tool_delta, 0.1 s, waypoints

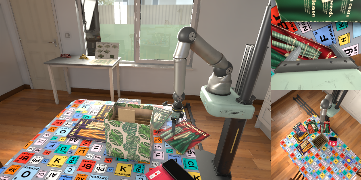R 275 674 922, -1 100 -1, 42 2 91, 110. Base. Camera 691, 0 40 91, 100 0 0

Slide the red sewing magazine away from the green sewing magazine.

R455495503499500539499 B500500500
